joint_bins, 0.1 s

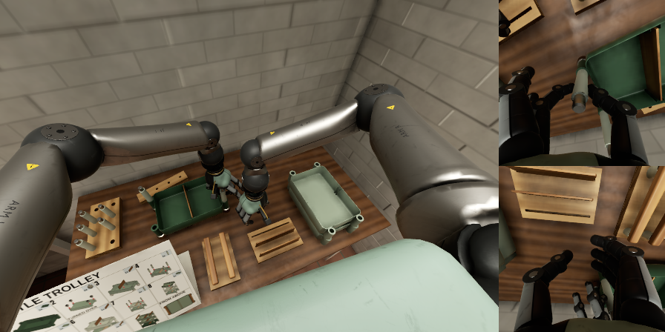R joints 84 29 -113 113 -68 -15 67, 411 -121 162, 1 0 -100, -26 97 0, 27, tips 0 -23 145, 23 22 147, 0 22 147, -23 21 146. L joints 86 1 -115 72 -63 5 50, 533 -30 159, -2 -4 -100, 39 92 -5, 13, tips 0 15 143, 23 -77 145, 0 -16 146, -23 -80 145. Torso joints 811. Base. Camera 128 -22 830, 59 -17 -79, -28 -96 0

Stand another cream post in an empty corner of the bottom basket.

128 128 128 128 128 128 128 55 128 128 128 128 128 128 128 128 128 128 128 128 127 127 128 126 128 128 127 0 128 128 128 128 128 128 128 128 128 128 128 128 128 128 128 128
